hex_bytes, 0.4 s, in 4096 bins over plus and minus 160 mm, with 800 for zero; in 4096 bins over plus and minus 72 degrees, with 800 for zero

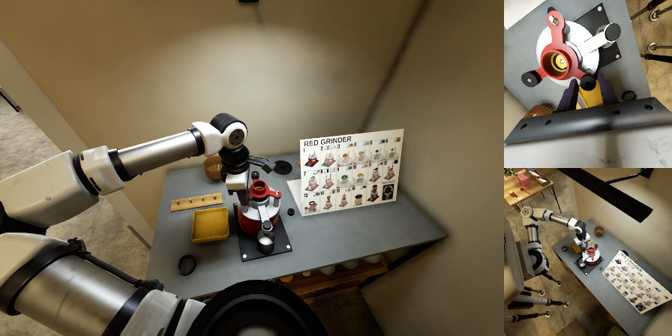R -22 429 330, 13 99 -1, -6 0 -100, 37. Base. Head 4 44. Camera 629, 0 69 72, 100 0 0

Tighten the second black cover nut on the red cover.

8048018087FC7C4800AA5800800800800800
